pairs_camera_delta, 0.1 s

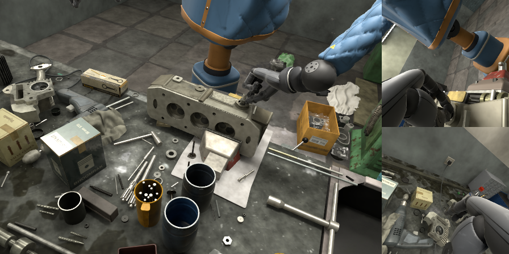R -261 -353 762, -9 73 68, -87 28 -41, 96, tips 17 -13 122, 29 106 123, 6 107 125, -18 107 121. L 169 -81 806, -52 60 61, 32 80 -51, 0, tips 14 -43 121, 24 -47 120, 6 -45 63, -14 -42 56. Camera 647, 9 -73 -68

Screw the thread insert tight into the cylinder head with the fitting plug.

R: position x=+0 y=+0 z=+0 | L: position x=-1 y=-2 z=+1 rotation rx=+0.1 ry=+0.0 rz=+0.2 thumb thumb_x=+6 thumb_y=-19 thumb_z=-8 index index_x=-1 index_y=+13 index_z=-8 middle middle_x=+0 middle_y=+1 middle_z=+3 ring ring_x=+0 ring_y=+0 ring_z=+2
